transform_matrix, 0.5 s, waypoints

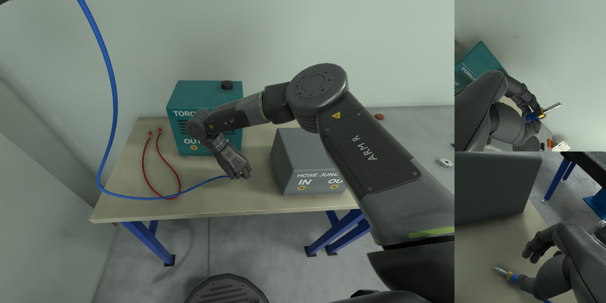R 452 -114 59, 20 -22 -96, -80 -59 -3, 24, tips 15 27 124, 23 66 125, 6 67 125, -10 40 66, -21 39 60. L 336 117 594, 14 -99 9, -93 -9 36, 10, tips 14 -33 124, 23 -57 125, 6 -59 124, -10 -43 56, -22 -41 51. Base. Head -9 46. Camera 81 -10 561, 68 -11 -73, -15 -99 0
right matrix: 0.560 -0.805 0.197 0.452 -0.775 -0.593 -0.218 -0.114 0.292 -0.030 -0.956 0.059; gripper: 0.024; thumb: 0.015 0.027 0.124; index: 0.023 0.066 0.125; middle: 0.006 0.067 0.125; ring: -0.010 0.040 0.066; little: -0.021 0.039 0.060
left matrix: 0.343 -0.930 0.135 0.336 0.135 -0.094 -0.986 0.117 0.930 0.356 0.093 0.594; gripper: 0.010; thumb: 0.014 -0.033 0.124; index: 0.023 -0.057 0.125; middle: 0.006 -0.059 0.124; ring: -0.010 -0.043 0.056; little: -0.022 -0.041 0.051
base: 0.000 0.000 0.000
head: -0.151 0.798

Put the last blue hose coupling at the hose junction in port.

right matrix: 0.499 -0.830 0.248 0.464 -0.783 -0.555 -0.281 -0.112 0.371 -0.054 -0.927 0.021
left matrix: 0.343 -0.930 0.135 0.336 0.136 -0.093 -0.986 0.117 0.930 0.356 0.095 0.594; gripper: 0.000; thumb: 0.016 -0.053 0.117; index: 0.021 -0.048 0.121; middle: 0.006 -0.050 0.120; little: -0.021 -0.041 0.051
